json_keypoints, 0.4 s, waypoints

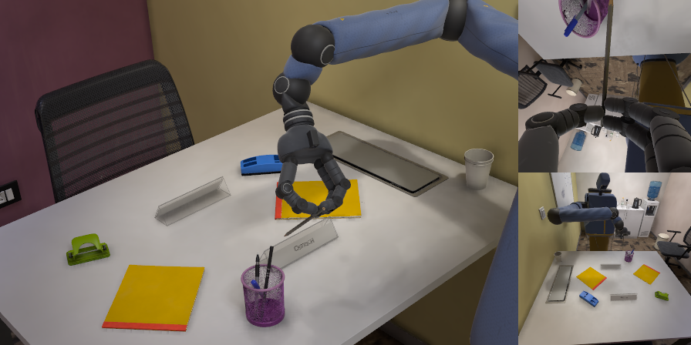R 481 218 1005, -65 37 -67, -29 -93 -23, 0, tips 0 -13 159, 15 8 160, -15 8 160. Camera -449 1100 1827, 68 -54 -49, -65 -76 -6
{"arm": {"points": [558.4, 173.6, 1084.8, 483.7, 226.9, 1007.0, 477.8, 208.4, 1002.5], "thumb": [0.0, -12.7, 158.6], "index": [15.2, 8.5, 160.0], "middle": [-15.2, 8.2, 160.3]}}

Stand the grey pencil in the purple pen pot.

{"arm": {"points": [582.8, 243.9, 1098.4, 491.0, 307.3, 1053.3, 481.4, 289.6, 1052.2], "thumb": [0.0, -10.0, 156.7], "index": [15.2, 6.4, 158.9], "middle": [-15.2, 6.2, 159.1]}}
